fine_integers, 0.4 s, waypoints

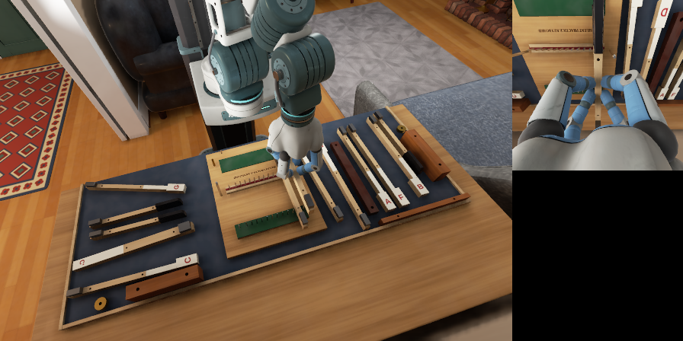R 454 72 147, 0 1 -100, 72 69 1, 16, tips 0 -16 156, 19 0 157, 0 19 157, -16 0 157. Base. Camera 751 -75 621, -55 11 -83, 29 96 -6
45428,7249,14716,12369,28863,133,1617,0,-1619,15602,1900,0,15658,0,1898,15660,-1633,0,15667,0,0,0

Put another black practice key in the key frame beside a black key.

45470,4195,10251,12385,28859,12,128,0,152,14595,-886,0,13928,0,-894,13924,1052,0,13949,-1,0,1
